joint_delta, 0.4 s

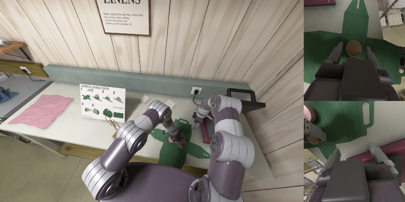R joints 9 50 24 69 5 38 -87, 526 -249 108, -2 6 -100, 96 -27 -4, 94. L joints -30 68 14 79 79 38 -151, 390 -161 43, -19 -59 -78, -95 31 0, 70. Torso joints 922. Base. Camera 22 11 871, 67 11 -74, 16 -99 0

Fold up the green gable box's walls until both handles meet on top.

R500499500501500500500500 L499419500568459470544500 B500500500
